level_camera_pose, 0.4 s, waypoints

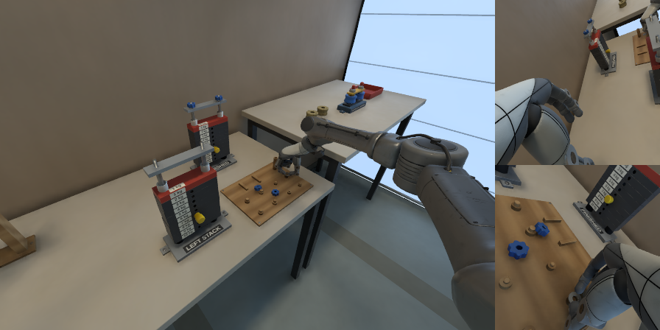R 164 546 688, 0 100 0, -94 0 33, 5, tips 17 35 122, 19 65 123, 7 47 74, -11 43 66. L -500 200 305, 1 100 -1, -24 -1 -97, 62, tips 12 -12 134, 26 -90 135, 7 -90 135, -11 -43 71. Base. Head -11 36. Camera 572, 0 59 81, 100 0 0
R541637422500600500406500533005t500500500i500500500m500500500r500500500 L375550326501600499476499403062t500500500i500500500m500500500r500500500 B500500500 E500500

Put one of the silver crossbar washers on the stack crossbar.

R539630420500600500406500533000t500504498i501496498m500501496r500501496 L375550326500600499476500403061t499500500m500499500
